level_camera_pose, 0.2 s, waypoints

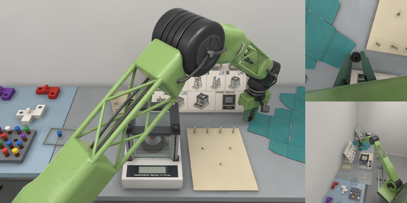R 377 766 802, 0 100 0, -92 0 -40, 24. Base. Camera 814, -1 64 77, 100 1 0
R594691451500600500408500460024 B500500500

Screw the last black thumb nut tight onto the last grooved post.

R583684448500600500421500439016
